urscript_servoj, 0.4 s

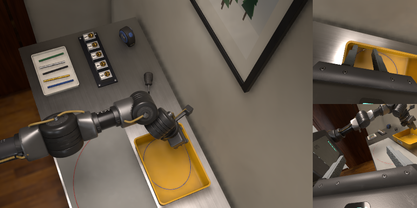R joints 23 40 44 140 -82 45 -77, 337 -262 246, 19 98 -7, 97 -20 -17, 110. L joints 90 -7 -52 9 -59 -37 -102, 812 95 72, 50 -6 -86, -12 -99 0, 39. Torso joints 640. Camera 386 -230 1255, 31 35 -88, 86 -50 10
servoj([0.4048, 0.7011, 0.7651, 2.4508, -1.4264, 0.7790, -1.3462]) # right
rq_move(0) # right
servoj([1.5759, -0.1195, -0.9100, 0.1567, -1.0320, -0.6458, -1.7838]) # left
rq_move(166) # left
set_torso([0.640])

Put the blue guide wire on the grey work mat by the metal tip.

servoj([0.4028, 0.7012, 0.7685, 2.4506, -1.4264, 0.7817, -1.3466]) # right
servoj([1.4571, -0.1514, -0.3148, 0.1377, -0.5811, -1.1126, -2.4339]) # left
